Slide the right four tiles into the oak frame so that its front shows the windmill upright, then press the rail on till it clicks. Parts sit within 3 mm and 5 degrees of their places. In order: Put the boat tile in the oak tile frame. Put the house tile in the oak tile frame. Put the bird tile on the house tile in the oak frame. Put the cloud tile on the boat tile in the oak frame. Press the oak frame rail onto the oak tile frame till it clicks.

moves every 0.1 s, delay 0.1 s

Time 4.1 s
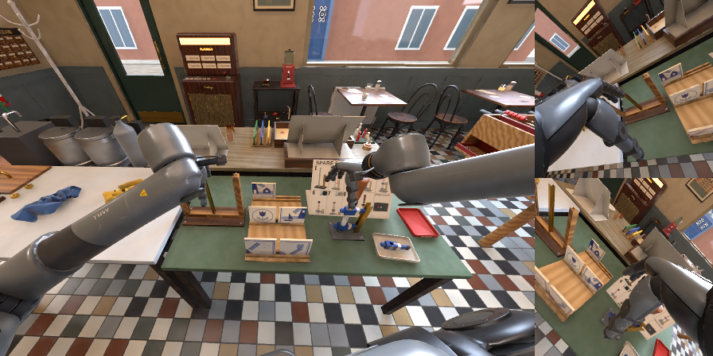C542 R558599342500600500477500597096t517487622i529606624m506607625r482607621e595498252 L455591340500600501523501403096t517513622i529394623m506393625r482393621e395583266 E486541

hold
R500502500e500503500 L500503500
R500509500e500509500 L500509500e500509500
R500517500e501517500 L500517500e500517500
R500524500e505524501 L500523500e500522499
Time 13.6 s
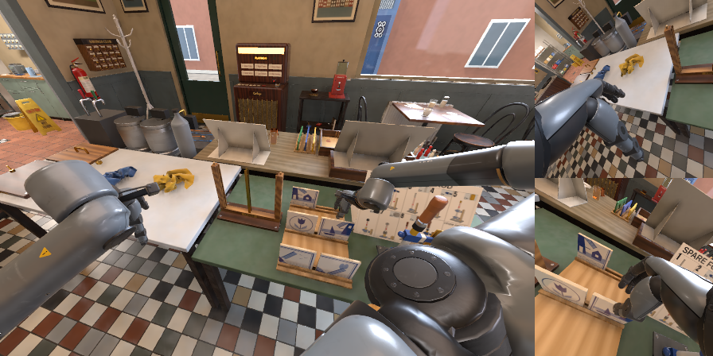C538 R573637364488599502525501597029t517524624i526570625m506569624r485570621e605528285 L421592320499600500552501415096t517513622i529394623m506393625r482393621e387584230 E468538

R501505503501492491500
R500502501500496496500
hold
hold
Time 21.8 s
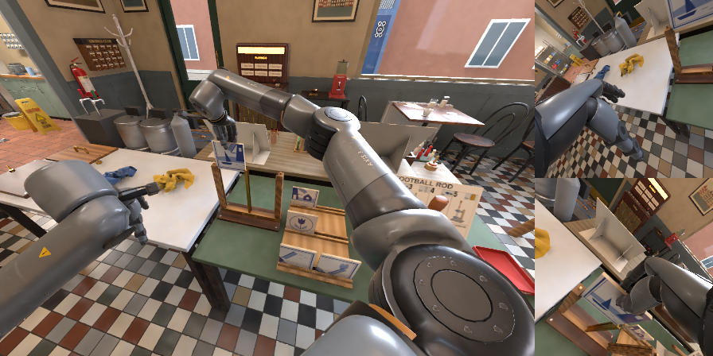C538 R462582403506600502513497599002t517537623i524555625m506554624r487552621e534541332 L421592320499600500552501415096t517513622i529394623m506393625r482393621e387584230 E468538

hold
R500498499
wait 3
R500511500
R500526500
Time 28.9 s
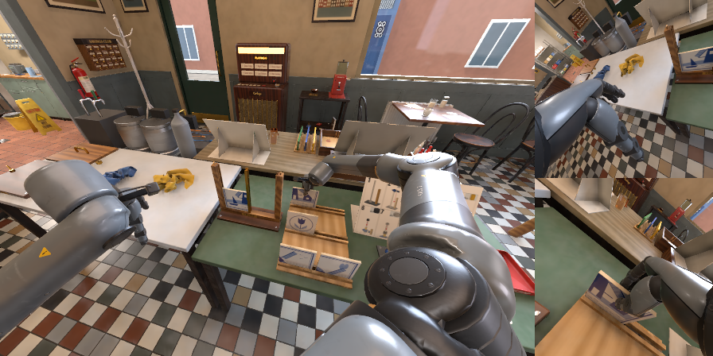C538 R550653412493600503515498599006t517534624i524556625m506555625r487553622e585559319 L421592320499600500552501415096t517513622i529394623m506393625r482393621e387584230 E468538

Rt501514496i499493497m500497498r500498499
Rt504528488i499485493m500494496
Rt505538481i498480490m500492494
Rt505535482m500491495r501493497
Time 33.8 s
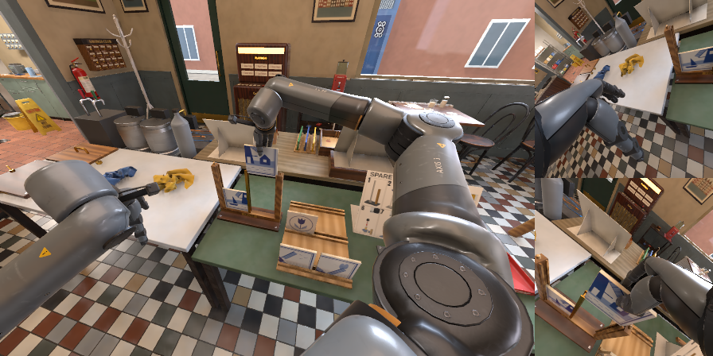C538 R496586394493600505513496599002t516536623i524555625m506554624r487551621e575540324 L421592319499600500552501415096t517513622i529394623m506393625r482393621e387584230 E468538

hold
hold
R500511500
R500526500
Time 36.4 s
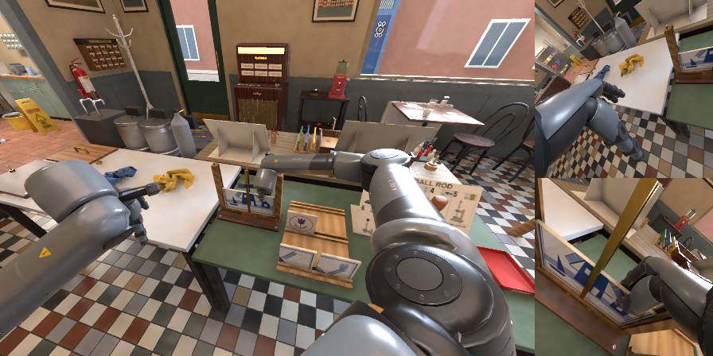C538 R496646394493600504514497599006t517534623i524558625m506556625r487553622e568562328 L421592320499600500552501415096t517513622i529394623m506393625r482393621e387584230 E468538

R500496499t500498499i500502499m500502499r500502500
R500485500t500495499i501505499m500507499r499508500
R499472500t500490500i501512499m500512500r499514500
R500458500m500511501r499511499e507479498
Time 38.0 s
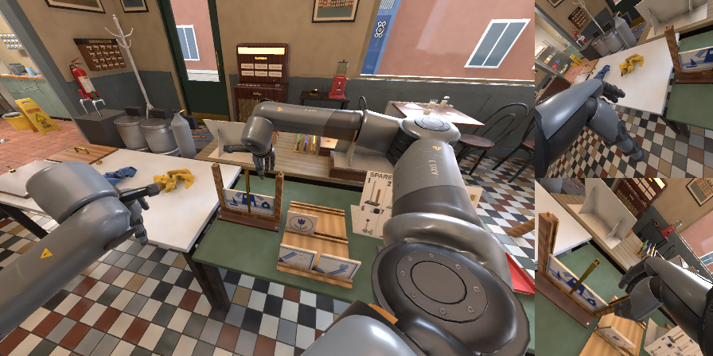C538 R499601375512599500515498599029t517524623i526569624m506570625r485570621e576542325 L421593320499600500552501415096t517513622i529394623m506393625r482393621e387584230 E468538

R520537452497502489500
R522541456497502492500
R524543458497501494500
R524541459497500495500
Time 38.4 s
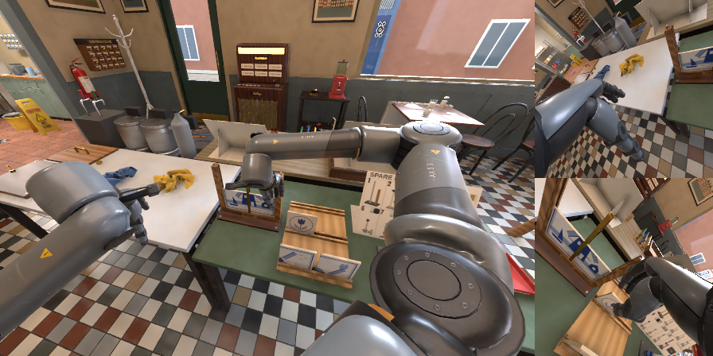C538 R509618354525597496517499599029t517524623i526569624m506570625r485570621e579546323 L421593320499600500552501415096t517513622i529394623m506393625r482393621e387584230 E468538

R524541458497500496500e505507497
R522540462498500497500
R520537467498499498500
R515530477
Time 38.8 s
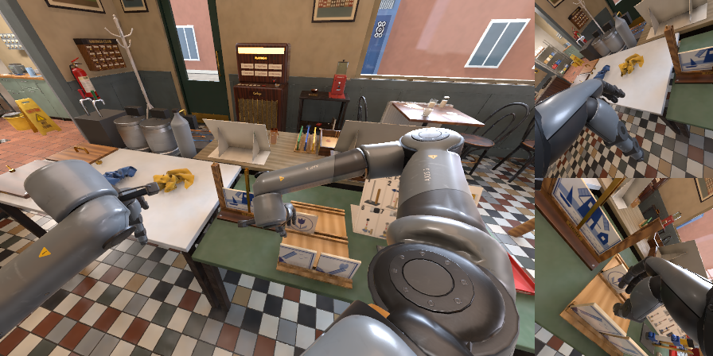C538 R519635337529595493516502599029t517524623i526569624m506570625r485570621e581549322 L421592320499600500552501415096t517513622i529394623m506393625r482393621e387584230 E468538

R510523488
R505513495
hold
hold
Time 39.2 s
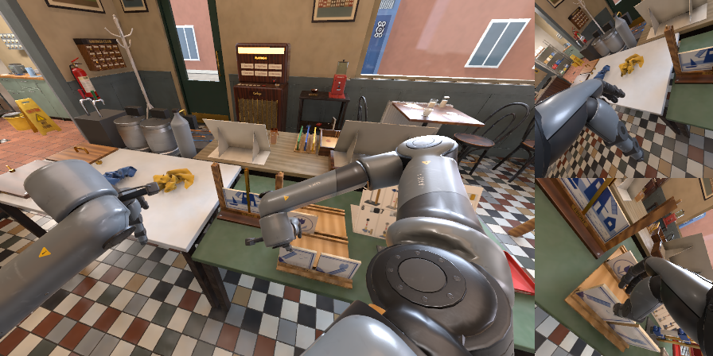C538 R522641334530595493516502599029t517524623i526569624m506570625r485570621e582552322 L421592320499600500552501415096t517513622i529394623m506393625r482393621e387584230 E468538

hold
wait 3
R500500501
hold
hold
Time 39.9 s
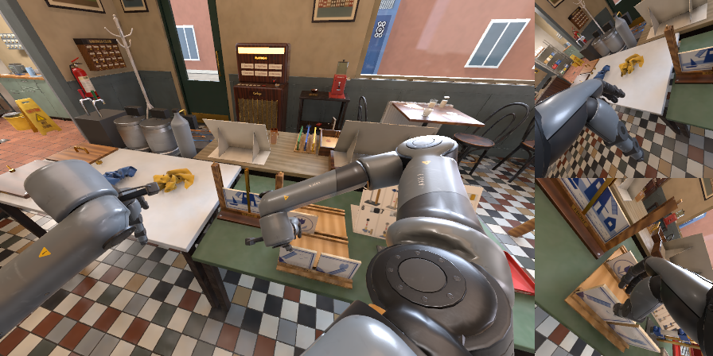C538 R522641334530595493516502599029t517524623i526569624m506570625r485570621e582551322 L421592320499600500552501415096t517513622i529394623m506393625r482393621e387584230 E468538

hold
R503508499500500499500t500504500i500496500m500494499r500496500
R505517498
R506520498m500495500r500496500
R507519498t500503500i500496500m500496500r500496500
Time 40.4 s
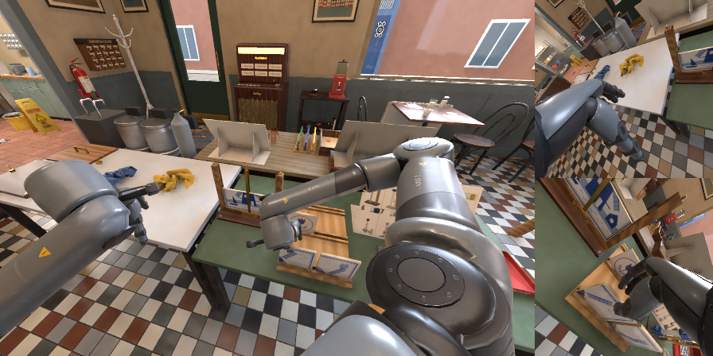C538 R523646334530595493516502599022t517527623i525566624m506565624r486567621e581554323 L421592320499600500552501415096t517513622i529394623m506393625r482393621e387584230 E468538

R505515498i500496500m500496500r500496500
R503511499t500503500i500496500m500495500r500496500
R502507499t500503500i500496500m500495500r500495500
Rt500503500i500496500m500495500r500496500
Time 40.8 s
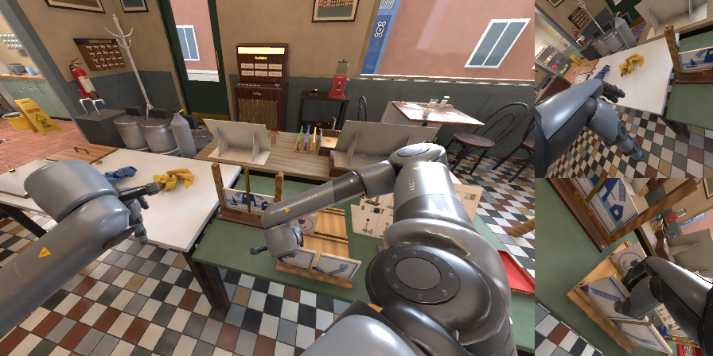C538 R525652333530595493516502599015t517530623i525562624m506560624r486562621e581557323 L421592320499600500552501415096t517513622i529394623m506393625r482393621e387584230 E468538

R501501500t500503500i500496500m500495500r500495500
Rt500503500i500496500m500495500r500495500
Rt500504500i500496500m500495500r500495500
Rt500499500i500495500m500499500r500495500
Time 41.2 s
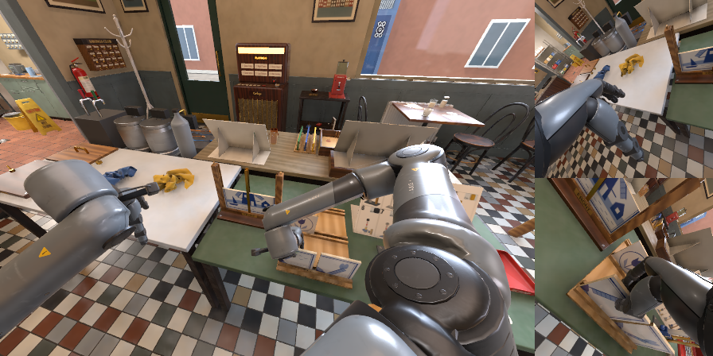C538 R525653333530595493516502599006t517533623i524557625m506554625r487556621e581557323 L421592320499600500552501415096t517513622i529394623m506393625r482393621e387584230 E468538

Ri500495500
Rt501508498i500497498m500497498r500495500
Rt502524492i499491495m500493496
Rt504536484i499484492m500490495r500497500
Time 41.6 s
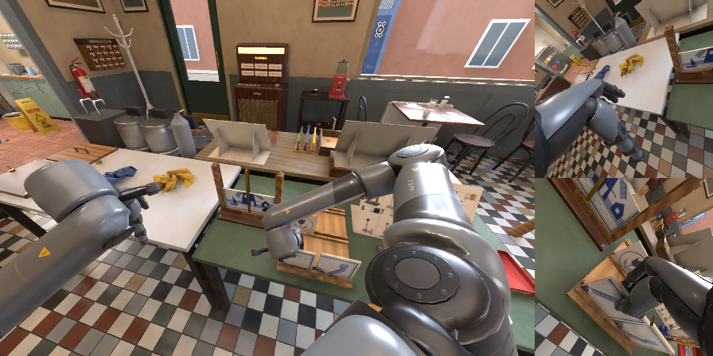C538 R525653333530595493516502599004t517533623i524554624m506553624r487551621e581557323 L421592320499600500552501415096t517513622i529394623m506393625r482393621e387584230 E468538

R500498500t505536482i498481490m500488494r500494497
R500495500i498480490r501493496
R500490500
R499484500
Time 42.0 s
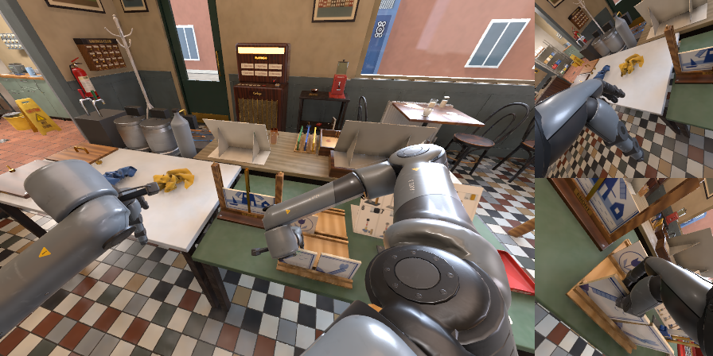C538 R526652333530595493516502599001t517535623i524554624m506553625r487550621e582556322 L421592320499600500552501415096t517513622i529394623m506393625r482393621e387584230 E468538

R499479499
R500476499
R500480500
R500486500
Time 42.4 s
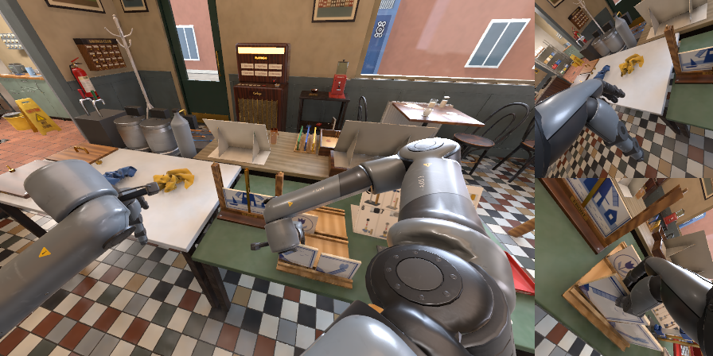C538 R525643333530595493516502599001t517536623i524555624m506552624r487550621e584551320 L421592320499600500552501415096t517513622i529394623m506393625r482393621e387584230 E468538

R500493500
hold
hold
hold
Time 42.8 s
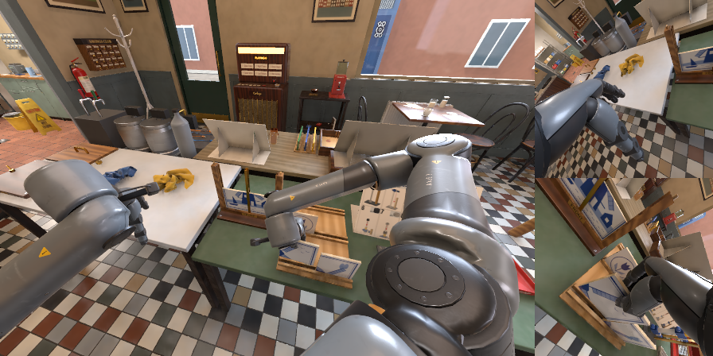C538 R525640333530595493516502599001t517536623i524555624m506552624r487550621e585550320 L421592320499600500552501415096t517513622i529394623m506393625r482393621e387584230 E468538

R497487504
R494474510500499500500
R489465519
R484461528499499500500
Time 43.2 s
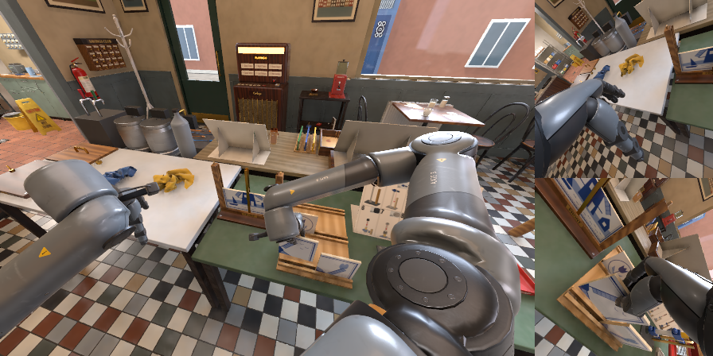C538 R524633336530595493515502599001t517536623i524555624m506552624r487550621e585546318 L421592320499600500552501415096t517513622i529394623m506393625r482393621e387584230 E468538

R480458535
R478458536499499501500
R477458536498499501500
R477457535
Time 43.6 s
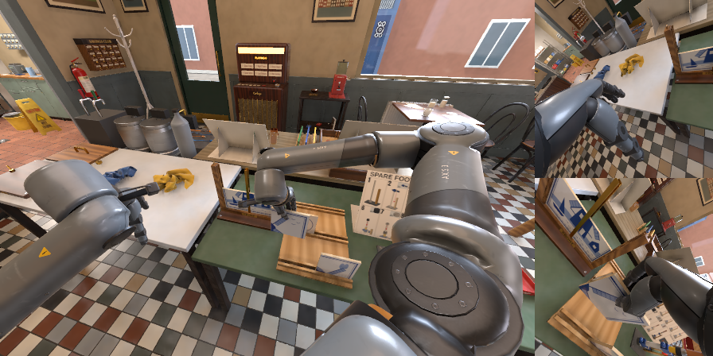C538 R515615351530595492514504599001t517536623i524555624m506552624r487550621e582542320 L421592320499600500552501415096t517513622i529394623m506393625r482393621e387584230 E468538

R477456535499499500500
R477457535e479491510
R478457536500499500500
R479458536500499500500
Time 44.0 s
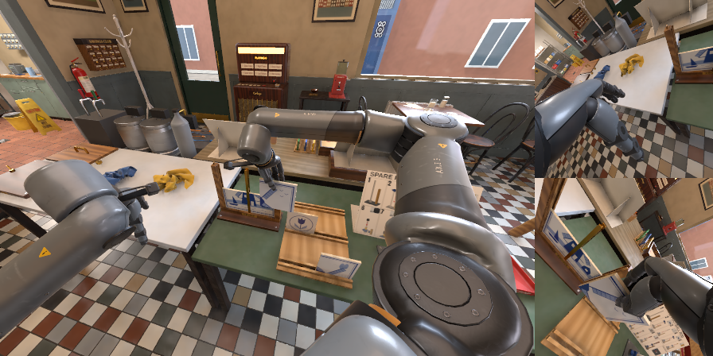C538 R505596368530595490513506599001t517536623i524555624m506552624r487550621e572539325 L421592320499600500552501415096t517513622i529394623m506393625r482393621e387584230 E468538

R479459538
R481462540501499500500
R484470538502499500500
R487480534502499499500
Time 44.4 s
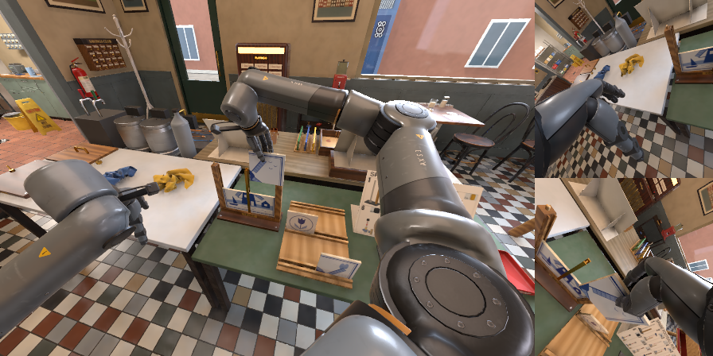C538 R496579385530595490512507599001t517536623i524555624m506552624r487550621e559536329 L421592320499600500552501415096t517513622i529394623m506393625r482393621e387584230 E468538

R491493525502499499500t504534483m500487493r500495497
R494502516
R498504508502500500500
hold
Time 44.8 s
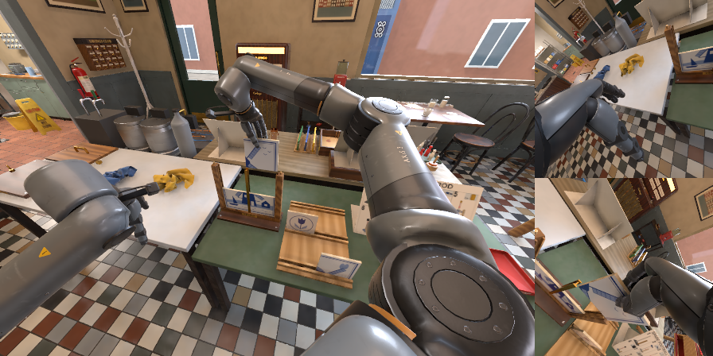C538 R492577395531595492511505599001t517536623i524555624m506552624r487550620e553536331 L421592320499600500552501415096t517513622i529394623m506393625r482393621e387584230 E468538

hold
hold
hold
hold
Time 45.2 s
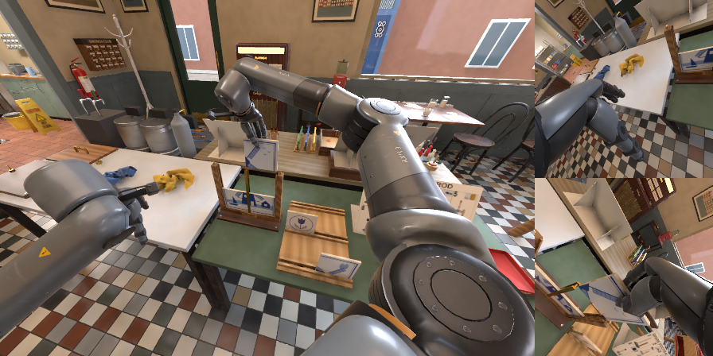C538 R493577395531595493511504599001t517536623i524555624m506552624r487550620e554536331 L421592320499600500552501415096t517513622i529394623m506393625r482393621e387584230 E468538

R500500499
hold
hold
hold
R501503500
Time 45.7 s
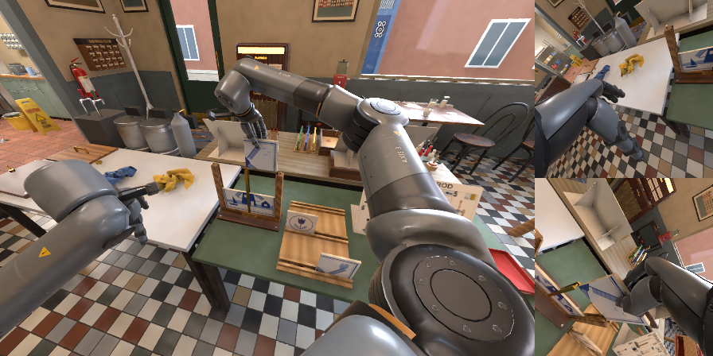C538 R493577395531595493511504599001t517536623i524555624m506552624r487550620e554537331 L421592320499600500552501415096t517513622i529394623m506393625r482393621e387584230 E468538

R502508500
R501510500
R500508500
R500506500
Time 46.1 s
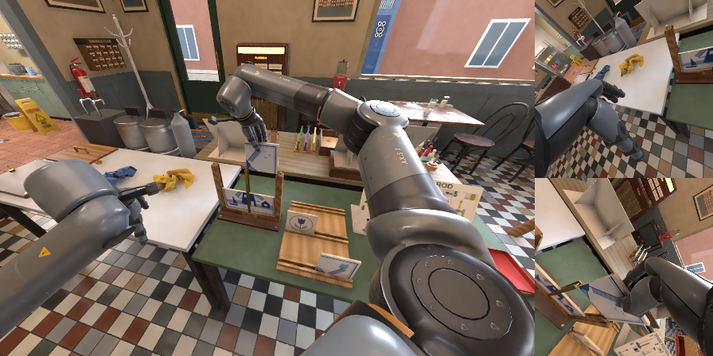C538 R493581395531595493511504599001t517536623i524555624m506552624r487550620e554538331 L421592320499600500552501415096t517513622i529394623m506393625r482393621e387584230 E468538

R500506499
R500508499
R500508500
R500505500
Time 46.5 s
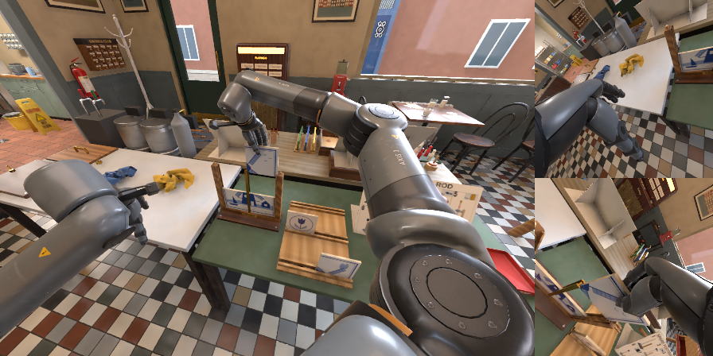C538 R493585395531595493511504599001t517536623i524555624m506552624r487550620e555539331 L421592320499600500552501415096t517513622i529394623m506393625r482393621e387584230 E468538

hold
hold
R500498499
hold
hold
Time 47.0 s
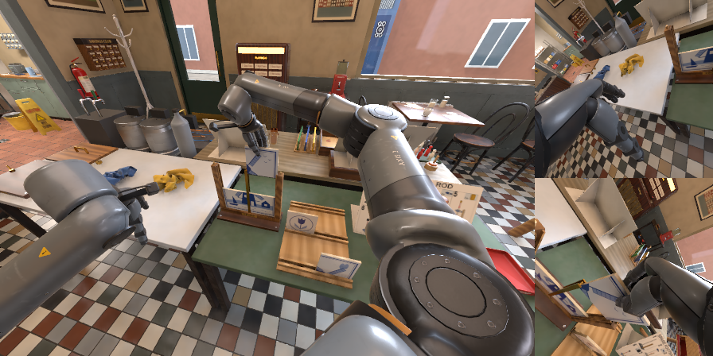C538 R493586395531595493511504599001t517536623i524555624m506552624r487550620e555539331 L421592320499600500552501415096t517513622i529394623m506393625r482393621e387584230 E468538

R500512499
R500528499
R500541500
R500547500
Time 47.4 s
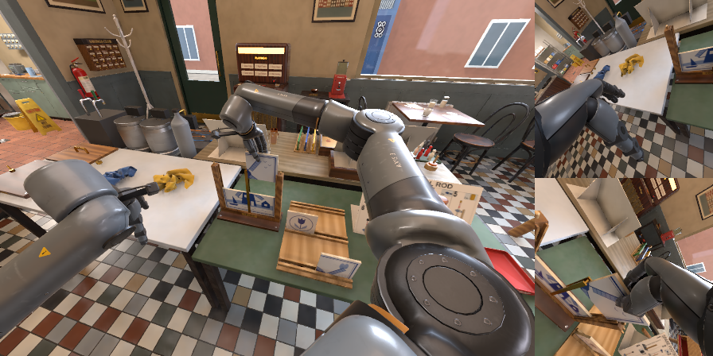C538 R493597395531595493511504599001t517536623i524555624m506552624r487550620e555543332 L421592320499600500552501415096t517513622i529394623m506393625r482393621e387584230 E468538

R500542500t503534483m500486492r500496498
R500532499
R500521499
R500513499
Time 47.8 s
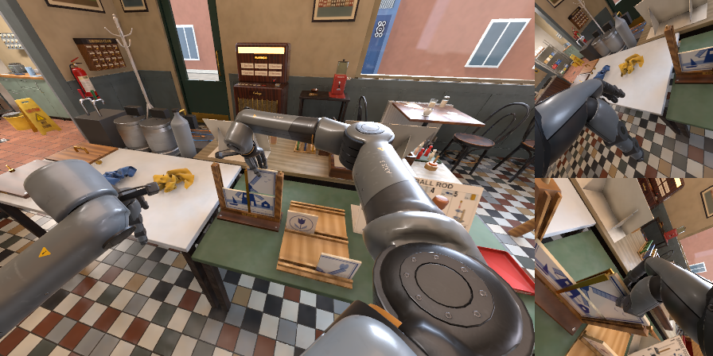C538 R493612395531595493511504599001t517536623i524555624m506552624r487550620e554549332 L421592319499600500552501415096t517513622i529394623m506393625r482393621e387584230 E468538

R500506499
R500501499
R500501499
hold
Rt502526489i499485493m500489494r500497499
Rt501509497i500495498m500496498r500499500
Rt500499500i500501500m500501500r500501500
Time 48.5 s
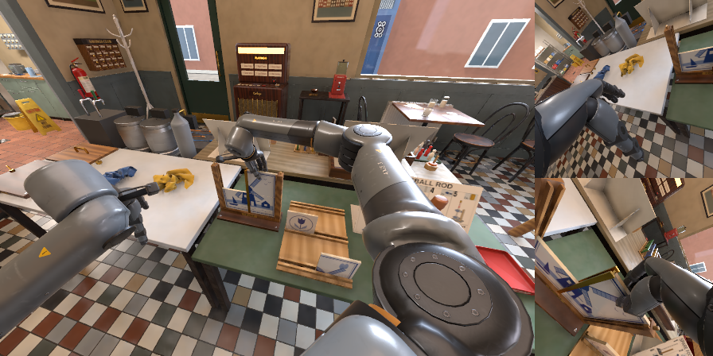C538 R493613395531595493511504599002t517535623i524555624m506553625r487550621e554550333 L421592320499600500552501415096t517513622i529394623m506393625r482393621e387584230 E468538

R500500499t500499500i500501500m500501500r500501500
R500499500t500499500i500501500m500502500r500502500
R500499500t500498500i500502500m500502500r500502500
R500496500t500495500i501505500m500507500r499507500
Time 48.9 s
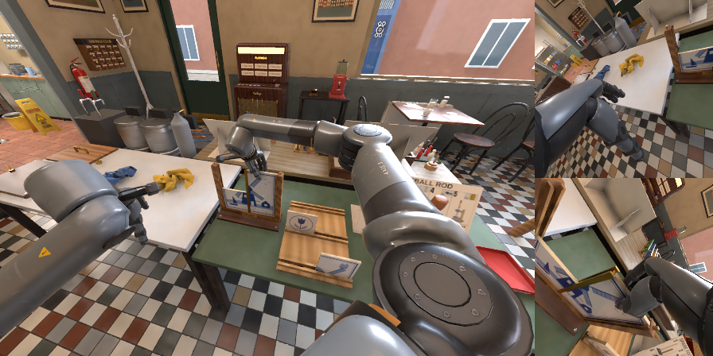C538 R493613395531595493511504599007t517533623i524558625m506555625r487552621e554550333 L421592320499600500552501415096t517513622i529394623m506393625r482393621e387584230 E468538

R500485500t500489500i501512500m500513500r499514500
R500474499t500492500m500513500r499511500
R501467499r499510500
R501466497500499501500r499506500
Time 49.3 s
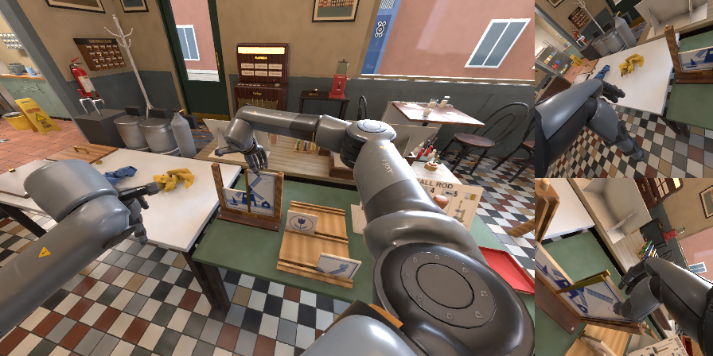C538 R493603395531595493511504599028t517524623i526569625m506569625r486565621e555546332 L421592320499600500552501415096t517513622i529394623m506393625r482393621e387584230 E468538

R504473490501498503500
R509481481502498505500
R519490469503497508500
R528499458504496512500
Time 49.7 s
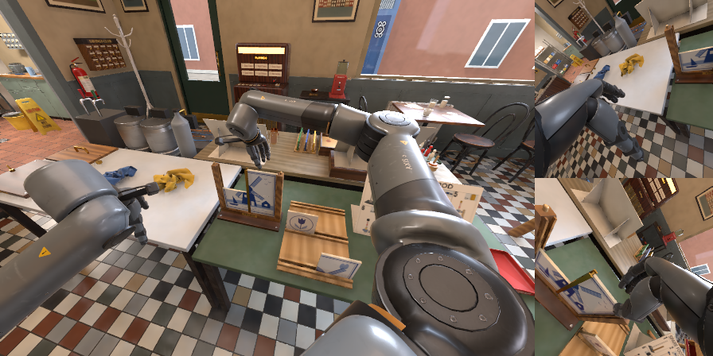C538 R497595387523597497507501600030t517523623i526570625m506570625r485570621e567541328 L421592320500600500552500415096t517513622i529394623m506393625r482393621e387584230 E468538

R536507454505496516500
R542514454504497518500
R545519457502498519500
R547522462501499519500
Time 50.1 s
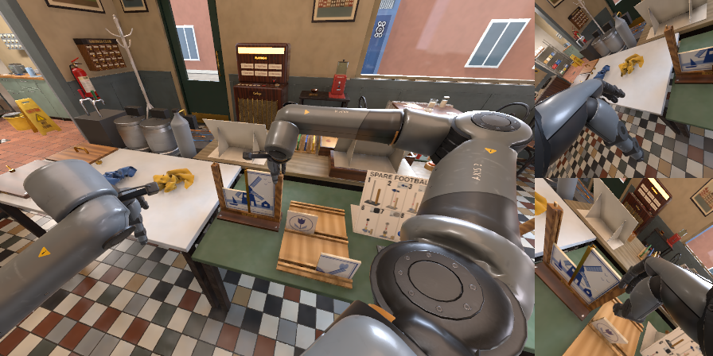C538 R513600368497600505502495600030t517523623i526570625m506570625r485570621e595535306 L421592320499600500552501415096t517513622i529394623m506393625r482393621e387584230 E468538

R547524468500500518500
R546525472500501518500e523477432
R545524477499502518500
R543522480499503517500
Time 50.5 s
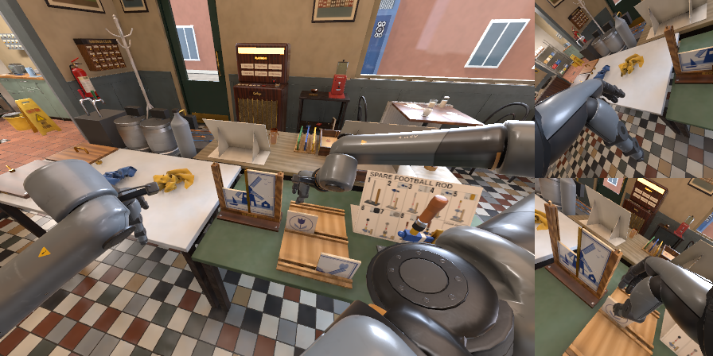C538 R532610355470595506505495600030t517523623i526570625m506570625r485570621e606525277 L421592320499600500552501415096t517513622i529394623m506393625r482393621e387584230 E468538

R536518486499502514500
R526514490499501510500
R521512493499502508500
R522513493500502508500
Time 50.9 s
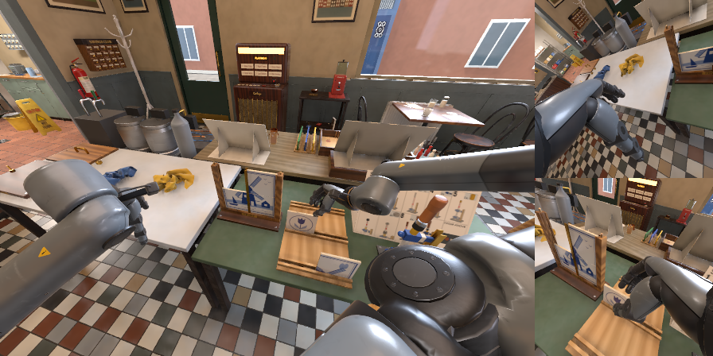C538 R545617349454589507509497600030t517523623i526570625m506570625r485570621e604518269 L421592320499600500552501415096t517513622i529394623m506393625r482393621e387584230 E468538

R527515492500502510500
R534519489499502513500
R543525486499503517500
R550529484499504520500
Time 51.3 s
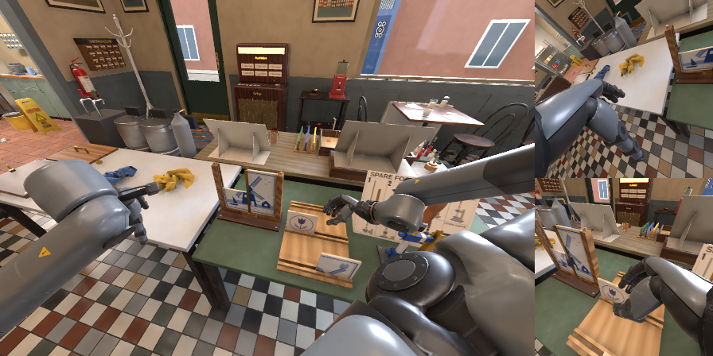C538 R560625345438578509513500599030t517523623i526570625m506570625r485570621e600514276 L421592320499600500552501415096t517513622i529394623m506393625r482393621e387584230 E468538

R552532481500504520500
R549532480501504520500
R545530480502504519500
R540529477503504518500
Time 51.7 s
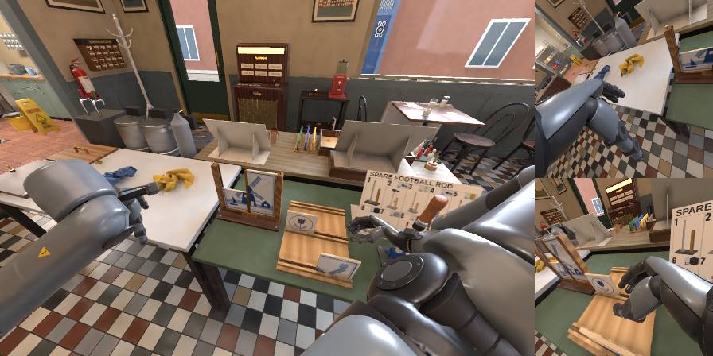C538 R581638336418556514519504598030t517523623i526570625m506570625r485570621e604530289 L421592320499600500552501415096t517513622i529394623m506393625r482393621e387584230 E468538

R534529475505504518500
R528529472507503517500
R519529469509503515500
R507526470510503513500
